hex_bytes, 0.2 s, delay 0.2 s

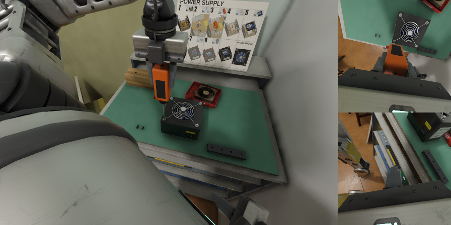R 142 478 54, -43 63 65, 45 -47 76, 0. L -18 231 300, 0 100 -2, 97 0 -24, 42. Base. Head 44 51. Camera 507, 0 78 63, 100 0 0

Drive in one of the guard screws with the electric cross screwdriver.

800800800800800800FFC7FE7FE7F4800800800B5E800800800800800
